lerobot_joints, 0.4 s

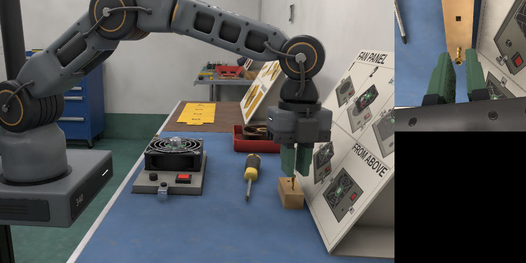R joints 15 47 61 0 72 -116, 623 -156 71, 0 0 -100, 98 18 0, 16. Torso joints 398. Base. Camera 503 -768 288, -8 97 -25, 100 9 1
{"j1.pos": 15.4, "j2.pos": 46.9, "j3.pos": 61.4, "j4.pos": -0.1, "j5.pos": 71.5, "j6.pos": -116.0, "grip.pos": 17, "t1.pos": 398.5, "forward.pos": 0.0, "left.pos": 0.0, "turn_left.pos": 0.0}

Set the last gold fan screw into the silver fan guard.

{"j1.pos": 15.6, "j2.pos": 46.8, "j3.pos": 62.4, "j4.pos": -0.1, "j5.pos": 70.6, "j6.pos": -116.2, "grip.pos": 17, "t1.pos": 398.5, "forward.pos": 0.0, "left.pos": 0.0, "turn_left.pos": 0.0}
